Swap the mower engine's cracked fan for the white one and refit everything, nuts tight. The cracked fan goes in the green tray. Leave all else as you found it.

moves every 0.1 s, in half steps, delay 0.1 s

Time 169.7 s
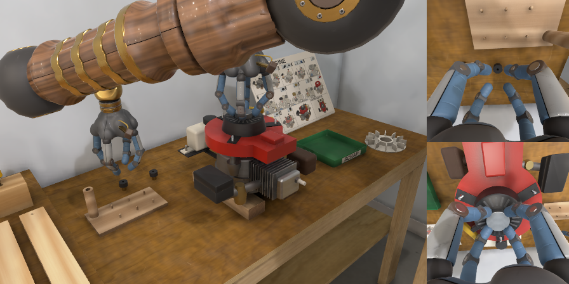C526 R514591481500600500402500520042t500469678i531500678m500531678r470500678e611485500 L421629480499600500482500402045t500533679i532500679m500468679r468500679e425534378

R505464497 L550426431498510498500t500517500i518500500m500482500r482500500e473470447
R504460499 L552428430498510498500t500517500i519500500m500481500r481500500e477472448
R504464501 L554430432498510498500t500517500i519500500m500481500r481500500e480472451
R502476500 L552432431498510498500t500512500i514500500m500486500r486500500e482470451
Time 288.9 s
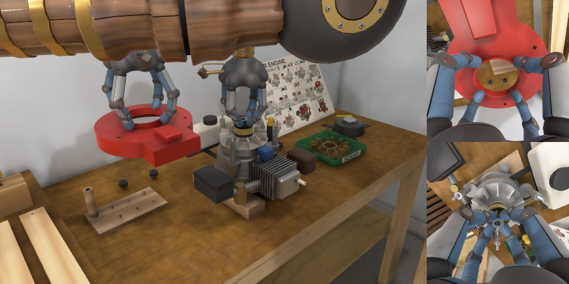C526 R514598481500600500560500580018t500481677i519499678m499518677r481500677e604476496 L453573437500600500462500407091t500554678i556500678m500443678r445500678e411507341

Rt500517490i473503483m504475485r525497484
R502494498500498500500t500506497i490501495m501491496r509499496
Rt500499500i501500500m500501500r499500500
R502494498t500499500
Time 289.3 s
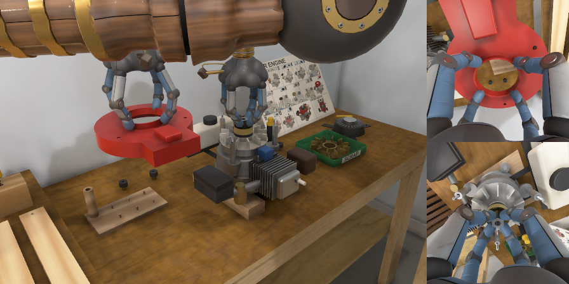C526 R514598480500600500559500581019t500480677i520499678m499519678r480500678e604476496 L453573436500600500462500407092t500554678i556500678m501443678r445499678e411507341

R502494498500492500500t500498499i501500499m500501499r499500499
R504496499500460500500t500498499i502500499m500501499r499500499
R504500499500428500500t500496500i504500500m501503499r497500499e501516504
R504500499500412500500t500497500i503500500
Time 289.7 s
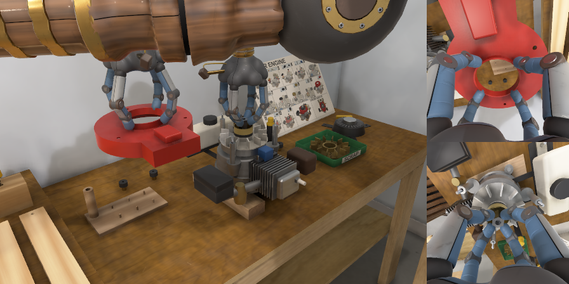C526 R514597480500600500541500591025t500477677i522499677m498522678r478501677e604477497 L453573436500600500463500407092t500554678i556500678m501443678r445499678e411507341

R502498498500410500500e505524507
R502500498500410500500i502500500m500502500e501518504
R504500501500410500500t500499501i503501501m500503501r498499501
R502498498500410500500t500498502m500503501r497499502e501518504
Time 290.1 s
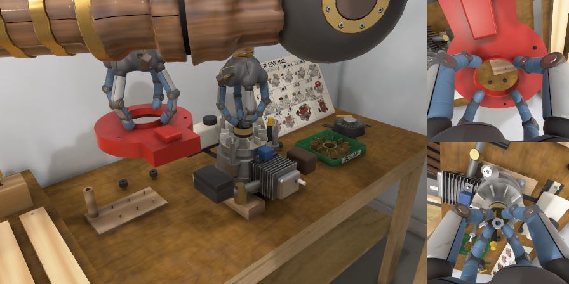C526 R514597480500600500473500596030t500475677i525499678m500525677r475501677e606479498 L453573436500600500463500407092t500554678i556500678m501443678r445499678e411507341

R502498498500410500500t500498502i502501501
R502500498500410500500t500498501m500502501r498500501e501518504
R504500499500412500500
R502498498500412500500i501500500e500514502
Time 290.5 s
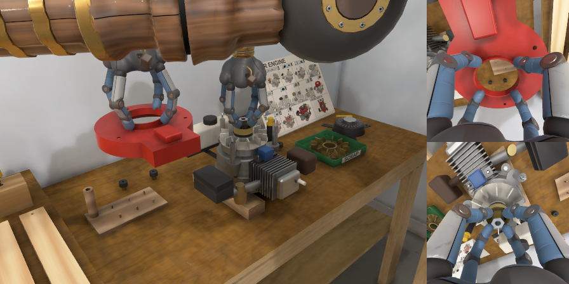C526 R514597480500600500417500556035t500472679i527500679m500528678r473500679e607483499 L453573436500600500462500407092t500554678i556500678m501443678r445499678e411507341

R502498498500410500500
R502498498500410500500e501518504
R504498499500410500500e500510502
R504498501500410500500
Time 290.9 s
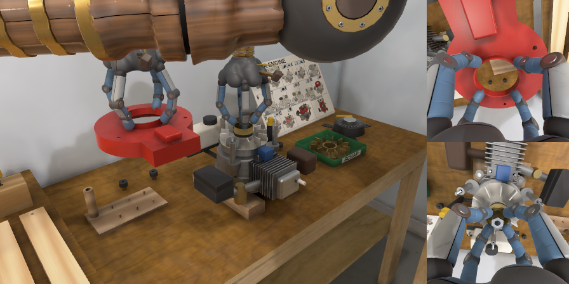C526 R514597480500600500400500490036t500472679i528500679m500528679r472500679e608486499 L453572436500600500463500407092t500554678i556500678m501443678r445499678e411507341

R502500498500410500500e498514502 Lr536495487
R502498498500410500500
R502498498500410500500e500512502
R502500500500410500500
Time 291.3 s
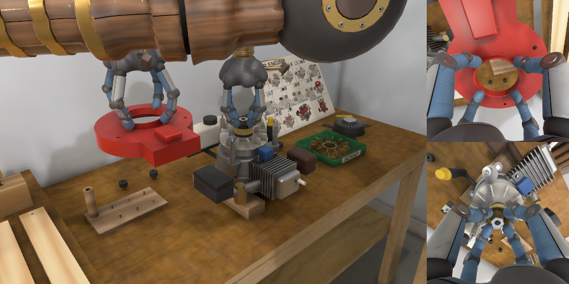C526 R514597480500600500430500428036t500472679i528500679m500528679r472500679e609487500 L453573436500600500462500407092t500554678i556500678m501443678r445499678e411507341

R504498501500412500500e500514502
R504498499500412502500e500506500
R502498498500410502500
R502498498502410500500e500512502
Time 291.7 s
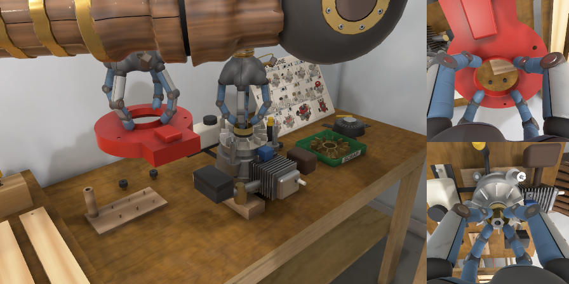C526 R514597480500600499492499400036t500472679i528500679m500528679r472500679e609489500 L453573436500600500462500407092t500554678i556500678m501443678r445499678e411507341

R502498498502410500500
R502500498500410500500e498512502
R504500499500410500500
R502498498500410500500e496506499
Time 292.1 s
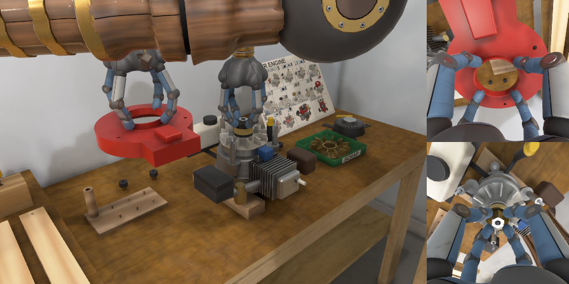C526 R514597480500600500558500418036t500472679i528500679m500528679r472500679e610491500 L453573436500600500462500407092t500554678i556500678m501443678r445499678e411507341

R502498498500410500500
R502498498500410500500e500510502
R504498499500418502500t500503500i498500500m500497500r503500500
R504500501500452502500t500509500i492500500m500492500r508500500e498502500
